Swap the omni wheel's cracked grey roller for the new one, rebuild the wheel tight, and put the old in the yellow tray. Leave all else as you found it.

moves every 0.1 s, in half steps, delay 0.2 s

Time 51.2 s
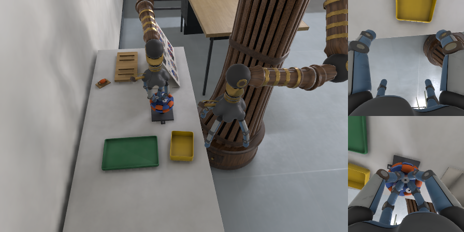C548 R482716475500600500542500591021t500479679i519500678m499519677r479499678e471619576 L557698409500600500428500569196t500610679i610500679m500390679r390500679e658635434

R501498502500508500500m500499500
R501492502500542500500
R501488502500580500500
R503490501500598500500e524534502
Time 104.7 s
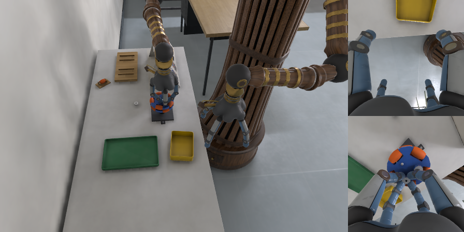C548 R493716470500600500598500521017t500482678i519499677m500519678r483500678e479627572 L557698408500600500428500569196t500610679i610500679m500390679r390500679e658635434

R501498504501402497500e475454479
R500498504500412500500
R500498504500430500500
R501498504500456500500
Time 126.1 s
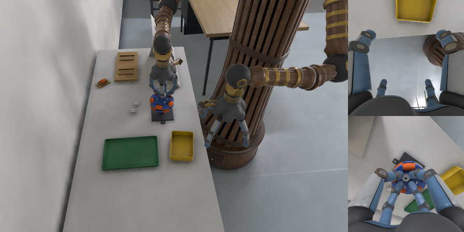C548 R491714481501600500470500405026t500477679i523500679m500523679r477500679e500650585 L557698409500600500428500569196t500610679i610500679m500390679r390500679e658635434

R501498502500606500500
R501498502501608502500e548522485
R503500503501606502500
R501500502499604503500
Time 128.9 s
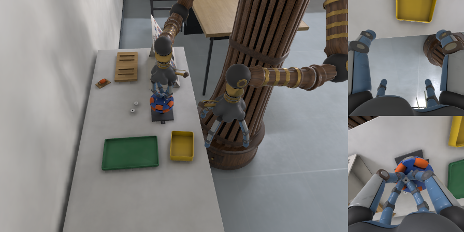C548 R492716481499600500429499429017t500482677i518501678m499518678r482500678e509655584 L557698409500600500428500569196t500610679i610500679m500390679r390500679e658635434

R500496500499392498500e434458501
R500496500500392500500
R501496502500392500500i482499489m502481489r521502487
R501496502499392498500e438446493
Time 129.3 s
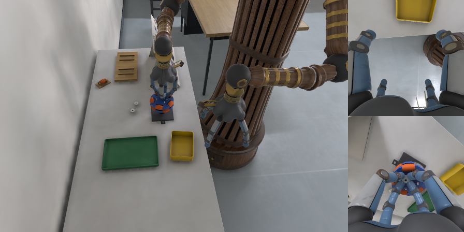C548 R492716481499600500505500400016t500482678i518500678m499518678r482499678e496647586 L557698409500600500428500569196t500610679i610500679m500390679r390500679e658636434

R500496500499394498500
R500496500500394500500
R501496502500392500500
R501496502500392500500
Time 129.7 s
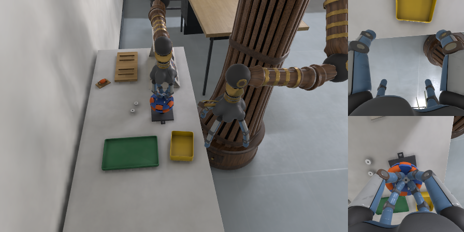C548 R492716481500600500577500437016t500482677i518500678m500518678r482500678e483635585 L557698409500600500428500569196t500610679i610500679m500390679r390500679e658635434

R501496502500394500500e454442479
R501496502500396500500
R500496500499398498500
R500496500499398498500
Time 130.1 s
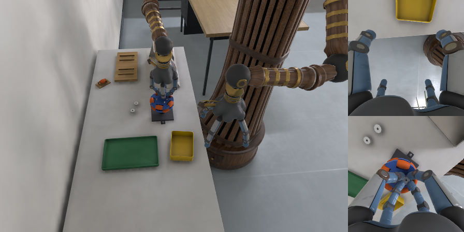C548 R492716481499600500599501514016t500482677i518500678m500518678r482500678e473623581 L557698409500600500428500569196t500610679i610500679m500390679r390500679e658636434

R501498502500398500500
R501498502500398500500
R501496502500410500500t500506497i490500495m500490495r510501495e480454475
R501498502500430500500t500499500i499500500m500499500r501500500
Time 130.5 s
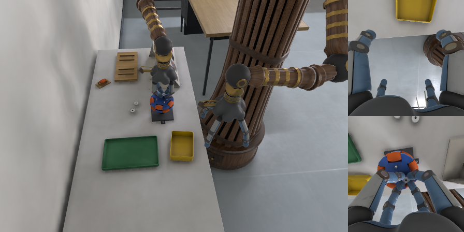C548 R492716481500600500559500581016t500482677i518500678m500518678r482500678e467612577 L557698409500600500428500569196t500610679i610500679m500390679r390500679e658636434

R499498503500454500500i501500500m500501500r499500500
R501498502t500498500i502500500m500501500r499500500
Rm501501499r499500499
R501498502499500498500
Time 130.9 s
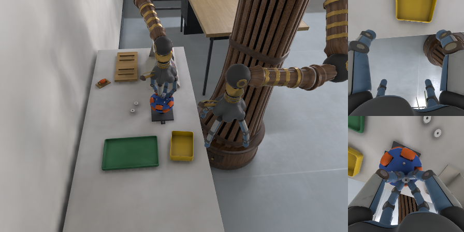C548 R492716481500600500526500597021t500480678i520500678m500520679r480500679e465607574 L557698409500600500428500569196t500610679i610500679m500390679r390500679e658635434

hold
hold
R501492502498542501500
R499488503499586503500
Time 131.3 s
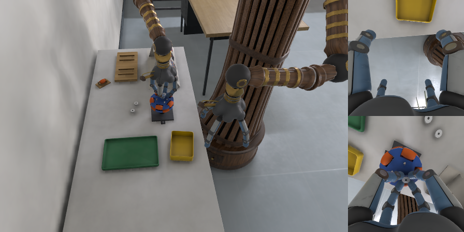C548 R492716481501600500526500597022t500479678i521500678m501521678r479500678e465607575 L557698409500600500428500569196t500610679i610500679m500390679r390500679e658635434

R499490503500600500500
R503496501500600500500e523544511
R503500501500602500500i501500500m499501500r499500500
R503500501500602500500t500498501i502500501m499502501r498500501
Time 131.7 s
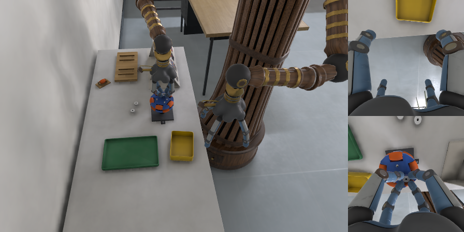C548 R491714481500600499583500556022t500479678i521500678m501521678r479500678e468616580 L557698409500600500428500569196t500610679i610500679m500390679r390500679e658635434

R501500504500602500500
R501500504500602500500t500498501
R501498502500604500500m500501500r499500500e538546505
R501498502501606502500
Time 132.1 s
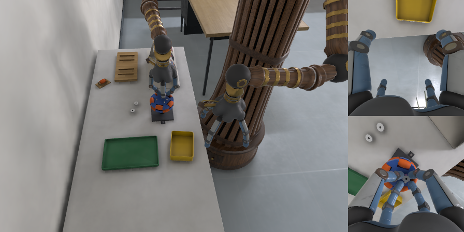C548 R491714481501600499598499479025t500478678i522500679m500522679r478500679e476628584 L557698409500600500428500569196t500610679i610500679m500390679r390500679e658636434

R501500502501606502500
R503502501500606500500
R503500501500606500500e551548498
R503498503501608502500
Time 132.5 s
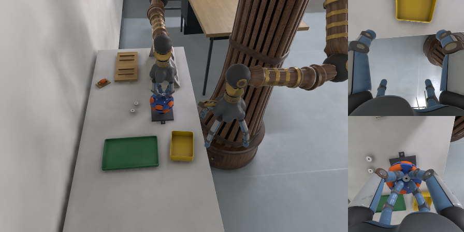C548 R491714481500600499551499414026t500477679i522500679m500523679r477500679e487640586 L557698409500600500428500569196t500610679i610500679m500390679r390500679e658635434

R501498502501608502500
R501500502500606500500e556540490
R501500502500606500500
R501500502501608502500
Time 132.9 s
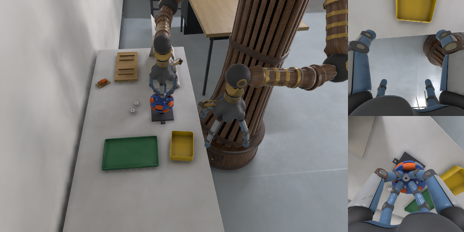C548 R491714481501600500470500405026t500477679i522500679m500523679r477500679e500650585 L557698409500600500428500569196t500610679i610500679m500390679r390500679e658635434

R503500503501608502500e552528485
R503500503499606503500
R501498502499604503500
R501498502500604500500e537514484
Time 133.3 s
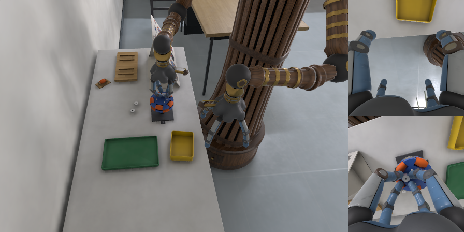C548 R491714481500600500409500459026t500477679i522500679m500523679r477500679e513657583 L557698408500600500428500569196t500610679i610500679m500390679r390500679e658635434

R501498502500602500500
R501500502501602502500
R501502502501602502500e527508486
R501504502499602503500
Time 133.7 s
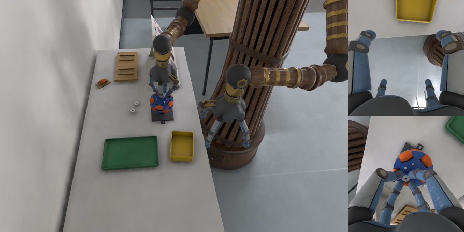C548 R491714481501600500407500537026t500477679i522500679m500523679r477500679e522661579 L557698408500600500428500569196t500610679i610500679m500390679r390500679e658635434

R501506504498596501500t500504500i495500500m500497500r503500500
R501506504498576501500t500505500m500496500r505500500
R501504502500552500500t500505500m500495500e502500495
R499502503501526502500t500501499i496500498m500498499r502500499
